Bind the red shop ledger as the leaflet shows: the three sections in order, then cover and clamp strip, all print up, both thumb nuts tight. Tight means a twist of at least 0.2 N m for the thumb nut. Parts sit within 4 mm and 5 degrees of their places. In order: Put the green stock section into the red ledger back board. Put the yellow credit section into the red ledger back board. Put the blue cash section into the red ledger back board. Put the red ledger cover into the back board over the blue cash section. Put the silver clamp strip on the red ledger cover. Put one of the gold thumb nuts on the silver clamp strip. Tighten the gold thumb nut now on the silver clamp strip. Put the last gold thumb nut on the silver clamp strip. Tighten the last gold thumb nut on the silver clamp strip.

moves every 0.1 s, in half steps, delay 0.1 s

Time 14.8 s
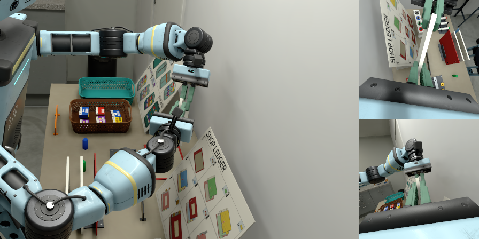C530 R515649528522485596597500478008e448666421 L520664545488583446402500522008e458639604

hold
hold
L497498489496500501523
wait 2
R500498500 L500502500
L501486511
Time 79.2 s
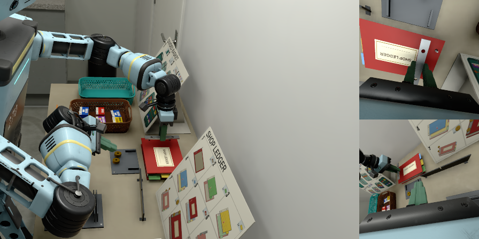C530 R469698536564562544514547413000e454675439 L508725599500600500482500598019e443660640

hold
hold
L498502514500502500500
L496504526
L494508534
L494510534
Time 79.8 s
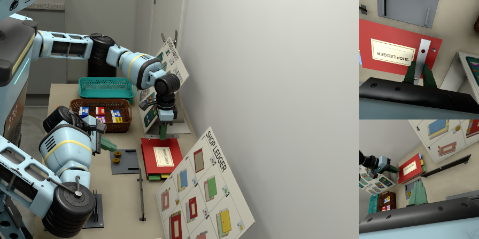C530 R469698536564562544514547413000e454675439 L507726603500600500483500599019e441660642

L495512530
L498514520
L498514512
L500510506
L499508502
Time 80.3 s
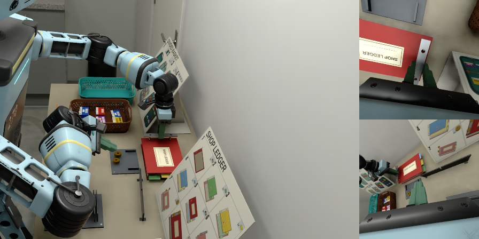C530 R469698536564562544514547413000e454675439 L506730609500600500483500599019e439661645

L500510500
L500512500
L500512500
L501512498
L501510498
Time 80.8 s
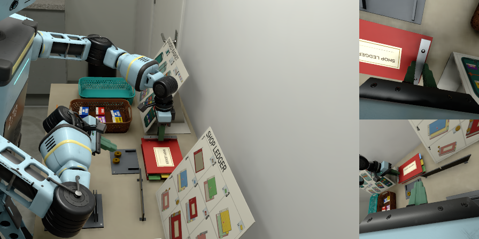C530 R469698536564562544514547413000e454675439 L506732609500600500483500599019e439663644

L500506500
hold
hold
hold
L500500500500500500515
hold
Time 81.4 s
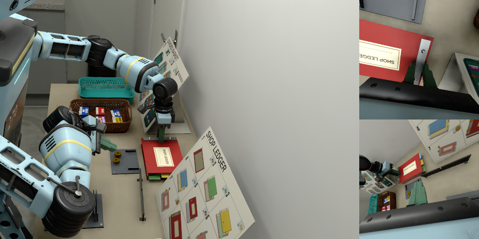C530 R469698536564562544514547413000e454675439 L506734609500600500483500599019e439663644

hold
hold
L498488499500496500504
L494464498500486500500
L488456492500462500500e495478515
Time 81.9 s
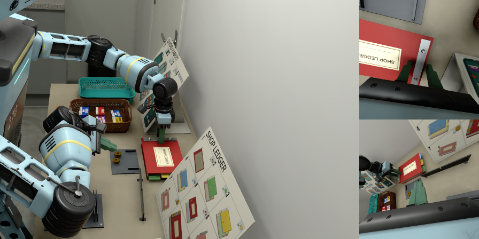C530 R469698536564562544514547413000e454675439 L506732609500600500480500598038e438662645

L476474484500430500500e491486514
L468494482499410502500e487500515
L466496481499400502500
L464498480499398502500
L466494481500398500500
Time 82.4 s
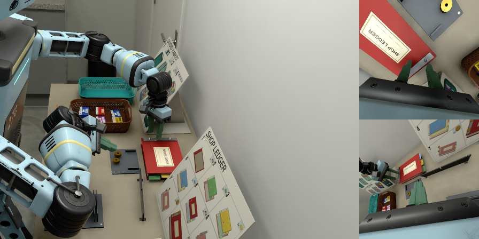C530 R469698536564563544514547413000e455675439 L498727604500600500419500559038e435661649

L467496479500396500500
L465498479499396502500e491506508
L464498480499398502500e491504508
L466500481499398502500e492508506
L467500479499396502500e491512503
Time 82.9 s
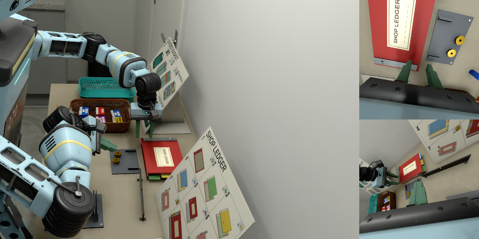C530 R469698536564562544514547413000e455675439 L489726599501600500406501467038e432663651

L465500479499396502500e491514503
L466498481500396500500e491512503
L464502480499396502500e492514504
L467500479499398502500
L466504481499398502500
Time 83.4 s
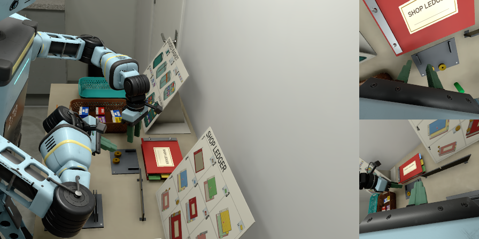C530 R469698536564563544514547413000e455675439 L480726593500600500474500403038e430667652

L467504479500398500500
L466506481499400502500
L470506482499410502500
L475506486500424500500e494512498
L483506488500444500500e496506499
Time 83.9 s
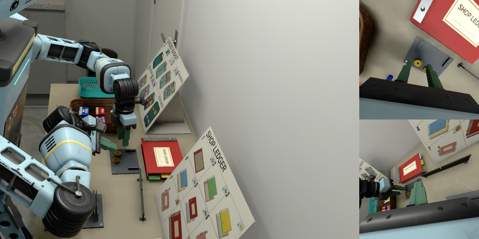C530 R469698536564562544514547413000e455675439 L471727588500600500560500420038e427672652

L488504492500464500500
L493502496499480502500
hold
L500500500500498500500
hold
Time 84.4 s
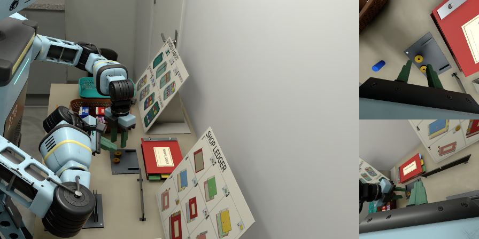C530 R469698536564562544514547413000e454675439 L469728587500600500578500437038e427673651

hold
hold
L501526503
L501550504
L499552504
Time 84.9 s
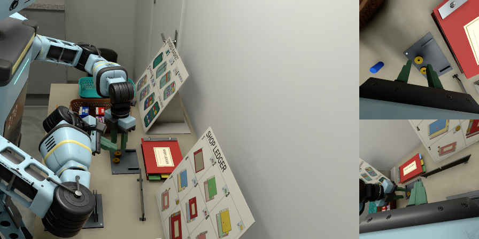C530 R469698536564562544514547413000e454675439 L469733587500600500578500437038e426676651

L500540500
L500528500
L500518500
L500508500
hold
